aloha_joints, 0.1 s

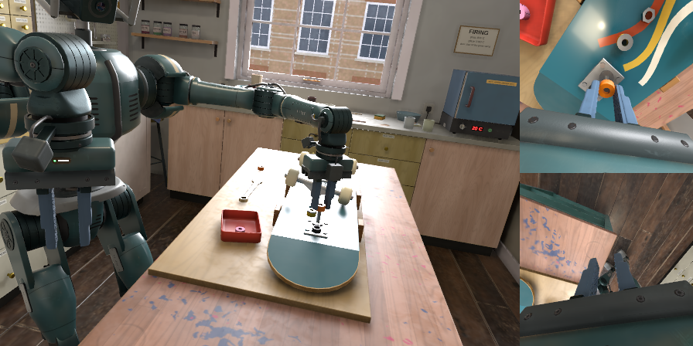R joints 125 46 -125 80 -65 87 -122, 519 -326 238, 0 0 -100, -53 -85 0, 26. L joints 87 35 -85 64 -93 93 -8, 585 266 128, -1 0 -100, 59 81 0, 23. Torso joints 418. Base. Camera 946 -551 492, -53 78 -32, 81 58 10
[1.527, 0.616, -1.478, 1.120, -1.630, 1.625, -0.135, 0.21, 2.188, 0.802, -2.184, 1.396, -1.136, 1.518, -2.131, 0.23, 0.418, 0.000, 0.000, 0.000]

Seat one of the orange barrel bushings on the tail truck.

[1.508, 0.616, -1.482, 1.117, -1.636, 1.604, -0.137, 0.00, 2.187, 0.800, -2.184, 1.393, -1.136, 1.518, -2.132, 0.23, 0.418, 0.000, 0.000, 0.000]
